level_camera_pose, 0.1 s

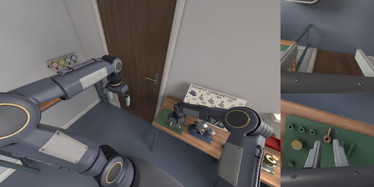R 265 709 388, 0 100 1, -98 0 18, 22. L -124 403 377, 0 100 0, -90 0 44, 110. Base. Camera 741, 0 68 73, 100 0 0
R566677347500600501402500518022 L469601344500600500410500544110 B500500500

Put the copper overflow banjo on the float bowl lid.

R566680347
